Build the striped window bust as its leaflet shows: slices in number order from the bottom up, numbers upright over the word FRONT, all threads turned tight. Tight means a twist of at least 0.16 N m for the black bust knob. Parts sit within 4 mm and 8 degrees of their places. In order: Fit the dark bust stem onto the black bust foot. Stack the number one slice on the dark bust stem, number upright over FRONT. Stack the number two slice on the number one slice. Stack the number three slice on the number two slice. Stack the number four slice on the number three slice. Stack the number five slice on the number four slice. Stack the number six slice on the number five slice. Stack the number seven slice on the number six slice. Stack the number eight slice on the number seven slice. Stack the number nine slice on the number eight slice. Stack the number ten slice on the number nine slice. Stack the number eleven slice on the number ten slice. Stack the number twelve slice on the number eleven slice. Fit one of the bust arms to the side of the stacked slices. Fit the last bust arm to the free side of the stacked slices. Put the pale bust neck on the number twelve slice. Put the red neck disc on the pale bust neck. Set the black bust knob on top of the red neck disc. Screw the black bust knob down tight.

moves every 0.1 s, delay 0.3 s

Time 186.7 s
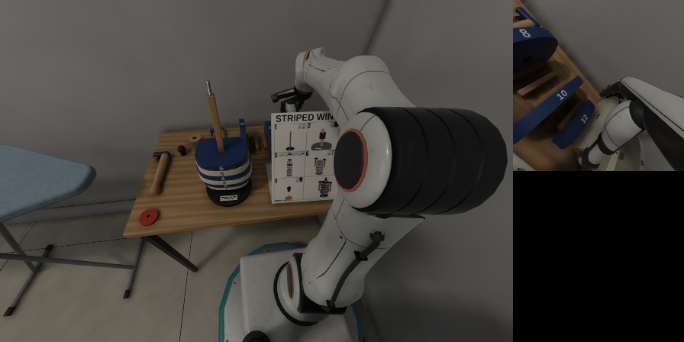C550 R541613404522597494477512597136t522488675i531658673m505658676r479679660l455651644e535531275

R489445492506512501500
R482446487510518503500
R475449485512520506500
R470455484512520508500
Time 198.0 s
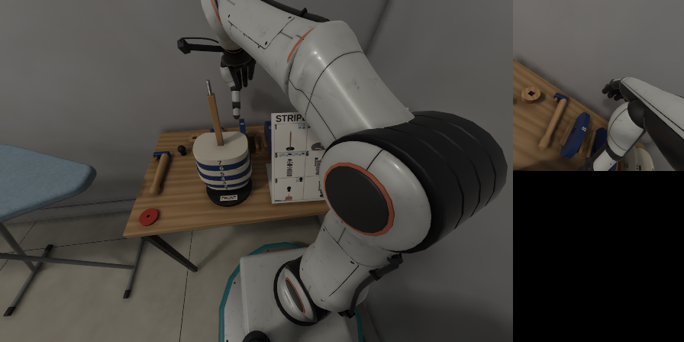C550 R483582394508600499488502599136t521465663i530668664m506668665r482669659l460664633e531531269

R502505499
R501501499500500500500
hold
hold
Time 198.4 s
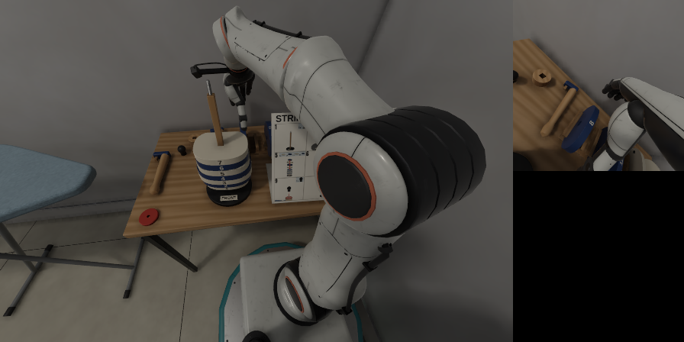C550 R484593394513599494477509597136t521465663i530668664m506668665r482669659l460664633e530531272

hold
hold
R501499499
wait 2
R501508499
R502519499
R502532500
R502539500501500499500
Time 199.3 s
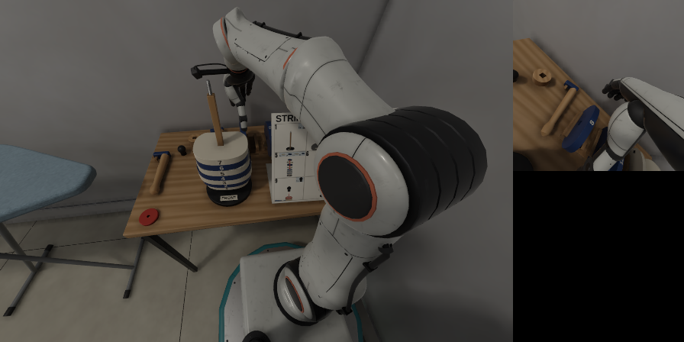C550 R484593394513599494477509597136t521465663i530668664m506668665r482669659l460664633e530531272

R501541499
R501535499
R501525499
R501515499
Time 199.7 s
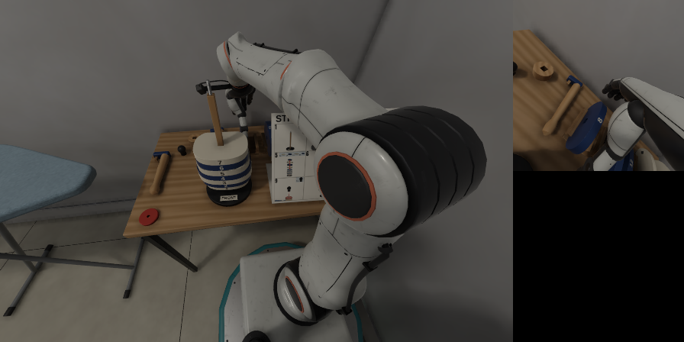C550 R485606394514599494477509597136t521465663i530668664m506668665r482669659l460664633e530531272

R501506499
hold
hold
R500499500t500502501i500496503m500497502r500497502l500496504
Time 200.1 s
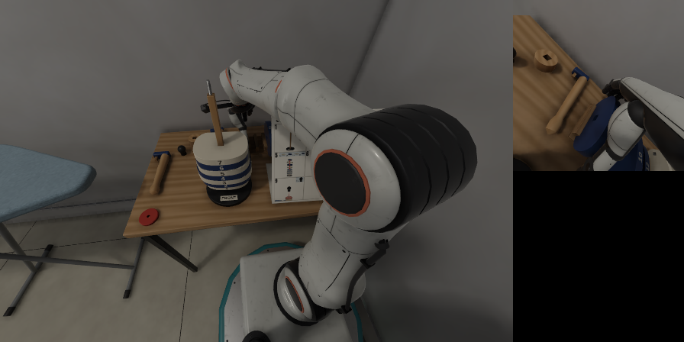C550 R485618394514599495477508597136t521465663i530668664m506668665r482669659l460664633e529531273

R500499501t500507505i500490507m500492506r500491507l500490508
R500499502t500511508i500486509m500488509r500488509l500487510
R501499502t500509506i500486508m500488508r500488508l500489508
R501500502t500504502i500494503m500493504r500493504l500496503
Rt500494497i500496503m500499500r500495503l500498502
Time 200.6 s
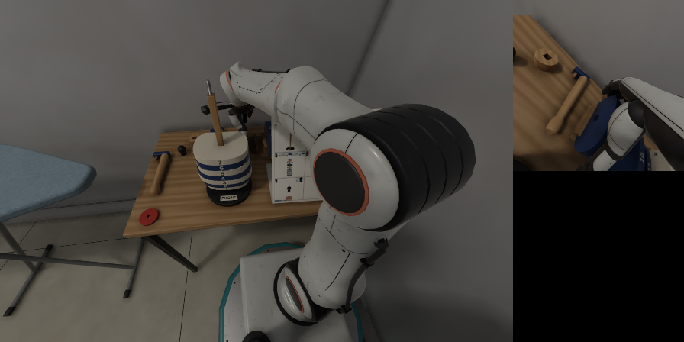C550 R485618395514599495477508597136t521468665i530664668m506665668r483666662l460659637e529531273

R500500501t500498497i499496501m500497500r500495503l500498501
Rt501511502i499489503m500494501
Rt501533507i499481505m500485504r500499501l500501500
Ri500482505m500485504r500492500l500495503
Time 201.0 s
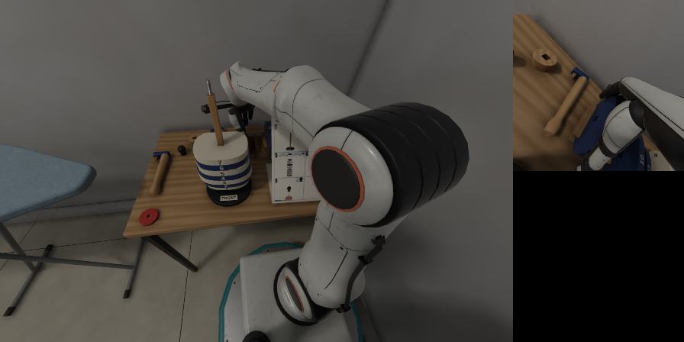C550 R485618396514599495477508597136t521474670i530652675m506655675r483654670l460649645e529531274

Rt500522505i500487504m500480504r500490500l500492504
Rt499514503i500495501m501479503
Rt499511502i500499500m501480503
Rt499511502i500502499m501477503
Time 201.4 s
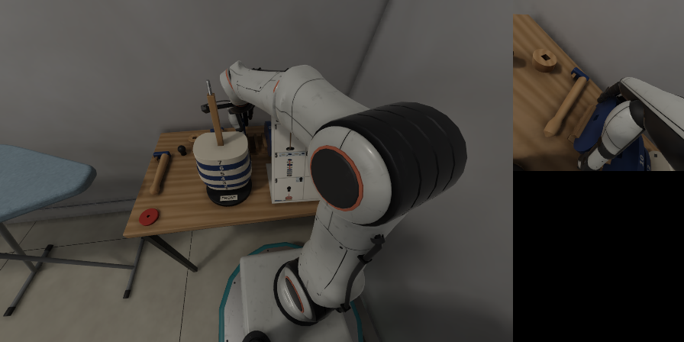C550 R485618396514599495477508597136t522485672i529633681m505658676r483648673l460647646e529532275

Rt499510502i500508499
Rt499509501i500510498m501481503r500499500
Rt498508501i500494501m502482503r500508499l500506497
Ri501511498r498514497l499505498
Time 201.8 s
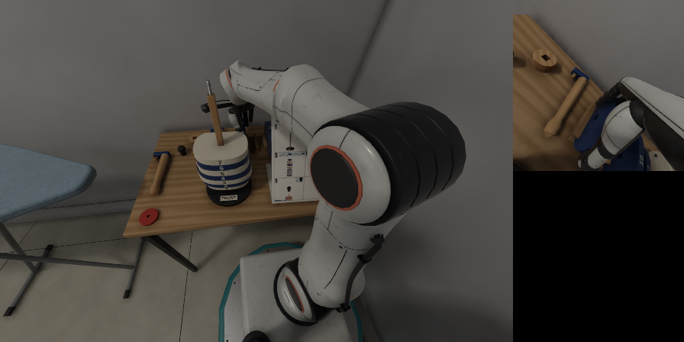C550 R485618396514599495477509597135t522484673i529624683m505657676r483641673l461635652e529532275

Ri502512498r498514496l497504498
Ri501514497r498514495l496504498
Rt499508501i501514496m501481503r499514495l496504498
Rr499514494l497507496
